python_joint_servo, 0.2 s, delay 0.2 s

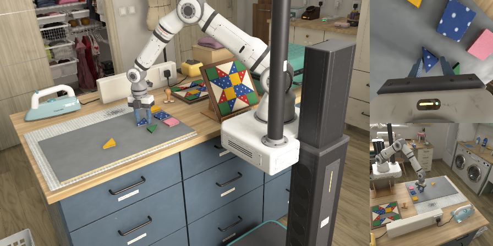R joints -37 46 94 0 40 92, 521 353 26, 0 0 -100, -81 -59 0, 47. Torso joints 593. Base. Camera -754 918 683, 76 -47 -45, -55 -83 -8
arm.servo_j([-0.654, 0.799, 1.641, 0.003, 0.704, 1.597])
arm.gripper.move(0.047)
torso.move(0.593)
base.move(0.000, 0.000, 0.000)

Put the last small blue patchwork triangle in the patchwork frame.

arm.servo_j([-0.654, 0.801, 1.641, 0.003, 0.701, 1.597])
arm.gripper.move(0.032)
